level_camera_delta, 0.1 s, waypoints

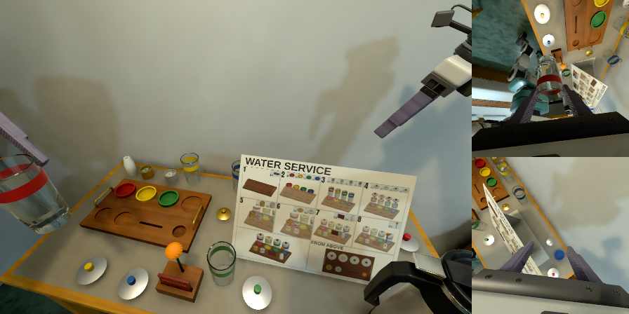R 375 232 425, -21 93 29, 81 0 59, 87. L -330 197 215, 59 78 -23, 35 1 94, 67. Base. Head -14 38. Camera 587, 0 61 79, 100 0 0

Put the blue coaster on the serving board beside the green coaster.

R542520505500483500500 L500499500500501501490 B500500500 E501500
